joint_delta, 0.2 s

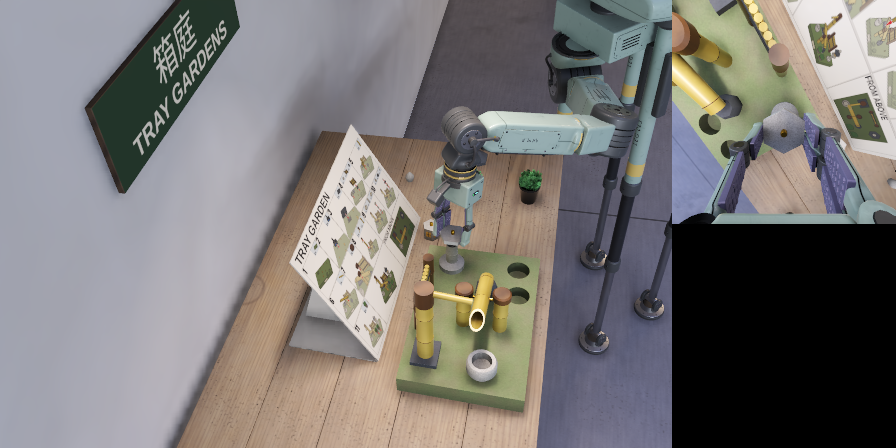R joints -65 106 74 73 82 104 -29, 768 267 994, 10 4 -99, 30 -96 0, 48. Torso joints 590. Base. Camera 1395 1166 2091, -27 -67 -69, -88 46 -10

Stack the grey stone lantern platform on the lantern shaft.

R499497502504501497498491
